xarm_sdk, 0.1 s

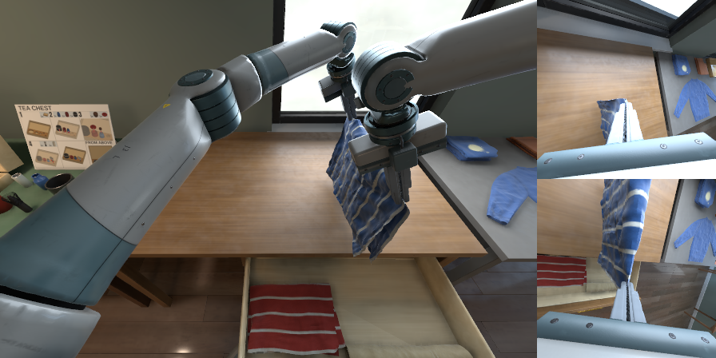R 407 -275 1109, -5 -47 -88, 0 -88 47, 2. L 754 -274 1108, 26 -46 -85, 0 -88 47, 3. Base. Head 0 45. Camera 138 -2 1432, 70 0 -71, 0 -100 0
right.set_servo_cartesian([407.4, -275.5, 1108.9, 152.1, 2.5, -1.3])
right.set_gripper_position(17)
left.set_servo_cartesian([753.6, -273.9, 1108.5, 150.9, -13.2, 7.4])
left.set_gripper_position(17)
base.move(0.0, 0.0, 0.0)
head.move(0.1, 45.1)

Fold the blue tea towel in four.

right.set_servo_cartesian([404.5, -271.8, 1099.4, 152.1, 2.5, -1.4])
right.set_gripper_position(0)
left.set_servo_cartesian([750.2, -270.0, 1099.2, 150.8, -13.3, 7.4])
left.set_gripper_position(0)
base.move(0.0, 0.1, 0.0)
head.move(0.1, 44.9)
